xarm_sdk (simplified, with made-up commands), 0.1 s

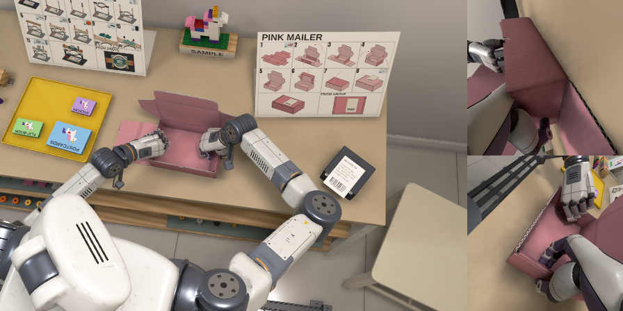R 511 -93 34, 0 -16 -99, -3 99 -16, 23, tips 15 31 123, 24 68 125, 6 70 126, -10 42 59, -21 41 53. L 542 108 26, 83 9 -55, -10 99 0, 0, tips 15 -36 106, 20 -50 107, 6 -46 61, -10 -43 56, -22 -42 51. Base. Camera 48 -254 1330, 34 8 -94, 23 -97 0
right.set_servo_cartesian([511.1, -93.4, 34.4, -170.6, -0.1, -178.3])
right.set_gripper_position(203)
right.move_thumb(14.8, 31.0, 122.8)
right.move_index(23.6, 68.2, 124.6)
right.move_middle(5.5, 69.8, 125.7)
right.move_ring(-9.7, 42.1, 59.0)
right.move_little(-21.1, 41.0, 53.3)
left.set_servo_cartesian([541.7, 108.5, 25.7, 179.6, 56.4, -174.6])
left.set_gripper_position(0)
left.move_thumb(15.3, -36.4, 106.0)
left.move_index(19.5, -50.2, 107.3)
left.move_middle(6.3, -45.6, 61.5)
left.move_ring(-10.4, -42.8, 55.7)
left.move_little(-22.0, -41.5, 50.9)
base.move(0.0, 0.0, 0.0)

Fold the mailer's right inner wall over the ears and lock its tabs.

right.set_servo_cartesian([511.9, -98.5, 32.3, -168.7, -0.2, -178.4])
right.set_gripper_position(63)
right.move_thumb(16.8, 49.5, 116.3)
right.move_index(21.5, 54.4, 121.1)
right.move_middle(5.6, 55.0, 119.0)
right.move_ring(-9.7, 42.2, 58.9)
right.move_little(-21.2, 40.5, 53.6)
left.set_servo_cartesian([542.8, 110.1, 23.0, 179.1, 56.8, -174.7])
left.move_thumb(20.6, -56.9, 92.8)
left.move_index(23.6, -33.4, 94.0)
left.move_middle(6.4, -45.2, 62.8)
left.move_ring(-10.7, -42.3, 56.0)
left.move_little(-21.5, -41.1, 51.2)
